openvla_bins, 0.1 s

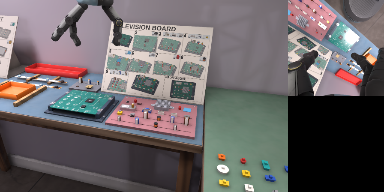R -160 -189 727, -5 91 41, -95 8 -31, 105, tips 0 -69 176, 30 125 157, 0 59 178, -30 125 157. Camera 379, 2 -90 -43

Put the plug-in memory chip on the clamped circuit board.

132 132 129 128 119 125 146 128 130 128 128 128 128 128 125 128 128 128 128
